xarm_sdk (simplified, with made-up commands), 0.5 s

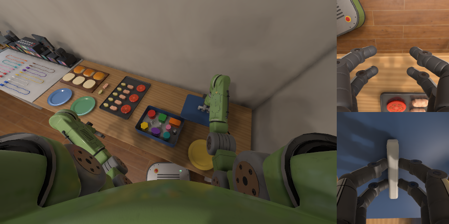R 514 -263 142, 1 0 -100, -94 34 -1, 9, tips 18 -12 146, 18 13 146, -18 13 146, -18 -12 146. L 311 453 124, 0 0 -100, 40 92 0, 48, tips 19 32 147, 18 -32 147, -18 -32 147, -18 32 146. Base. Head 0 60. Camera 99 0 818, 49 0 -87, 0 -100 0
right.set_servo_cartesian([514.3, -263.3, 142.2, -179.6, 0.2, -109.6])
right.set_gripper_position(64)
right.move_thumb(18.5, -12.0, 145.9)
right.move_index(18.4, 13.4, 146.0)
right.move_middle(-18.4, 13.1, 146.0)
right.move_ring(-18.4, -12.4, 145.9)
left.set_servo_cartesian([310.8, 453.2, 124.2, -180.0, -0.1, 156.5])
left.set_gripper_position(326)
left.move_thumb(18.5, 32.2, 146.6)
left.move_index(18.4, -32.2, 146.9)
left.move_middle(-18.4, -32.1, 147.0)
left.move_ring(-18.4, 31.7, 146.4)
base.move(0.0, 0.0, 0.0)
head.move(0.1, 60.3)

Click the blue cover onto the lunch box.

right.set_servo_cartesian([480.0, -141.5, 151.1, -180.2, 0.3, -110.5])
right.set_gripper_position(0)
right.move_thumb(18.5, 12.1, 132.2)
right.move_index(18.4, -21.6, 124.9)
right.move_middle(-18.4, -21.9, 124.5)
right.move_ring(-18.4, 21.6, 125.9)
left.set_servo_cartesian([310.8, 453.2, 124.2, -179.9, -0.1, 156.5])
left.set_gripper_position(324)
left.move_thumb(18.5, 31.5, 146.1)
left.move_index(18.4, -31.9, 146.3)
left.move_middle(-18.4, -32.0, 147.1)
left.move_ring(-18.4, 31.7, 146.7)
